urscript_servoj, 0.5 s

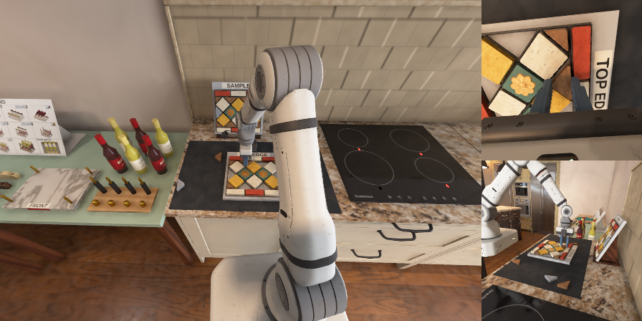R joints -8 35 107 0 38 -75, 571 75 956, -1 0 -100, 99 -11 -1, 28. Torso joints 574. Base. Camera 2 144 1603, 66 -5 -75, -8 -100 0
servoj([-0.1463, 0.6134, 1.8710, 0.0017, 0.6622, -1.3128])
rq_move(190)
set_torso([0.574])
set_base([0.000, 0.000, 0.0000])

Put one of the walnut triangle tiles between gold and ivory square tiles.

servoj([-0.1472, 0.6207, 1.8729, 0.0014, 0.6527, -1.3116])
rq_move(155)
